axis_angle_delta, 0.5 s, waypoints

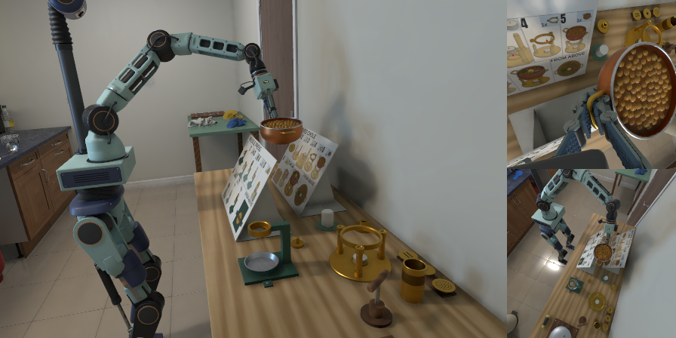R 664 -131 335, 20 -39 -90, -2 -92 40, 4. Base. Camera 353 -1295 565, 17 93 -31, 98 -20 -6

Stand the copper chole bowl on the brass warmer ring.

position: 0.0 -0.1 0.3; rotation: -1.00 0.03 0.00 1.3; gripper: 0.0
base: 1.5 -8.8 -0.1
